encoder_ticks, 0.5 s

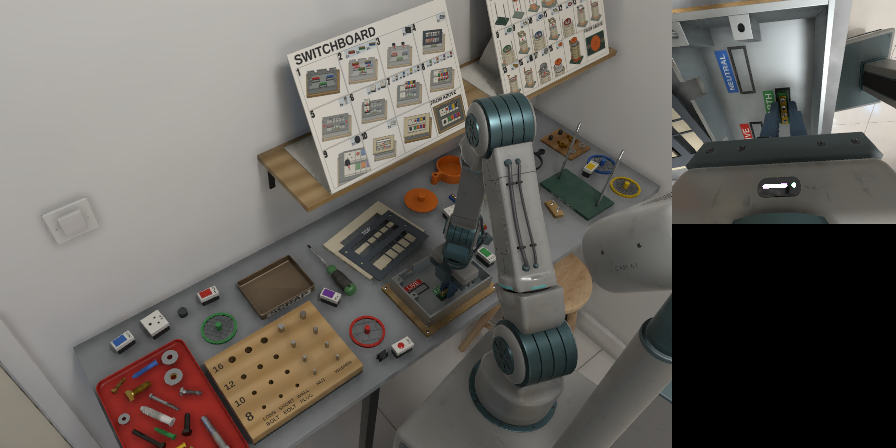R joints 30 38 -6 137 34 6 32, 334 -194 32, 0 -1 -100, -99 16 -1, 13. Torso joints 551. Base. Camera -47 599 1182, 47 -48 -74, -72 -70 0
2386,2478,1979,3603,2431,2120,2407,13,551,0,0,2048

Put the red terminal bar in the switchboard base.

2390,2478,1981,3601,2430,2125,2405,28,551,0,0,2048
